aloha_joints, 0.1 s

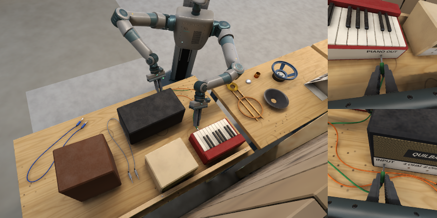R joints -55 137 45 115 -99 33 41, 662 -190 53, 46 32 -83, 58 -82 0, 13. L joints 85 15 -79 71 -133 78 96, 877 82 51, 63 7 -77, 51 -79 34, 12. Torso joints 596. Base. Camera 1508 -156 1168, -54 1 -84, -11 99 8
[1.479, 0.263, -1.384, 1.238, -2.316, 1.361, 1.668, 0.10, -0.966, 2.395, 0.777, 2.014, -1.723, 0.577, 0.708, 0.10, 0.596, 0.000, 0.000, 0.000]

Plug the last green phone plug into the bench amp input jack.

[1.480, 0.261, -1.383, 1.222, -2.314, 1.352, 1.657, 0.00, -0.972, 2.406, 0.780, 2.000, -1.717, 0.572, 0.704, 0.00, 0.596, 0.000, 0.000, 0.000]
